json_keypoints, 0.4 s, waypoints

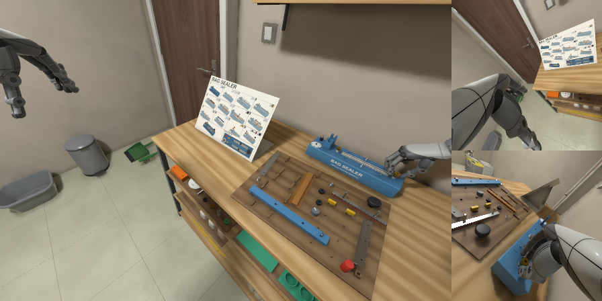R 617 -601 87, 3 3 -100, 52 85 5, 21, tips 15 32 134, 26 69 136, 7 69 135, -11 44 71. L 471 398 414, 0 0 -100, -100 0 0, 104, tips 9 10 133, 25 -112 135, 6 -113 135, -11 -113 131. Base. Camera 138 4 570, 76 5 -65, 6 -100 0
{"right": {"points": [612.8, -604.7, 206.4, 605.8, -618.1, 85.6, 627.3, -583.1, 87.4], "thumb": [15.5, 31.9, 134.2], "index": [25.8, 69.0, 135.7], "middle": [6.6, 69.4, 135.1], "ring": [-10.7, 43.7, 71.1]}, "left": {"points": [471.4, 398.3, 534.5, 409.4, 398.4, 414.6, 533.1, 398.5, 414.4], "thumb": [8.8, 10.0, 133.1], "index": [24.9, -112.4, 134.9], "middle": [6.5, -112.6, 135.3], "ring": [-11.3, -113.3, 131.3]}, "base": [0.0, 0.0, 0.000]}

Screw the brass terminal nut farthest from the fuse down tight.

{"right": {"points": [614.4, -605.3, 205.9, 607.7, -617.5, 85.2, 627.6, -585.3, 86.8], "thumb": [15.5, 33.9, 134.3], "index": [25.8, 66.0, 135.7], "middle": [6.6, 67.4, 135.1], "ring": [-11.3, 44.1, 70.5]}, "left": {"points": [472.6, 398.4, 534.0, 410.6, 398.4, 414.1, 534.3, 398.4, 413.9]}}
